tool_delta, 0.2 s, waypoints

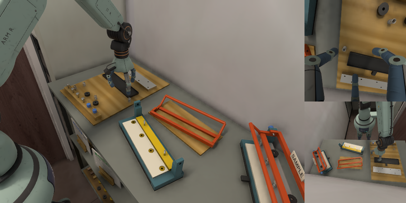R -114 536 776, 1 100 1, -41 0 91, 94, tips 0 -55 147, 48 27 147, -48 28 146. Base. Camera 614, 2 63 78, 100 -3 0

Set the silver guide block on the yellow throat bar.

R469541510499500510501t500500500i500500500m500501500 B500500500
